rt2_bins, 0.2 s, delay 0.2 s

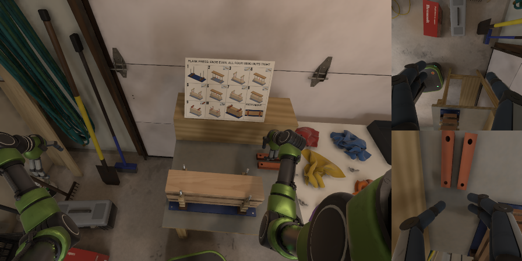R 539 -457 142, 7 2 -100, -100 5 -7, 41, tips 0 -30 146, 12 28 147, -12 28 147. L 602 512 251, 0 0 -100, 96 -27 0, 112, tips 0 66 145, 12 -64 146, -12 -64 147. Base. Camera 108 -13 977, 60 -11 -79, -18 -98 0

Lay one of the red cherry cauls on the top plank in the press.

0 126 125 127 129 129 126 173 128 128 128 128 128 128 128 128 128 128 128 128 128 128 128 28 128 128 128 128 128 128 128 128 128 128 128 128
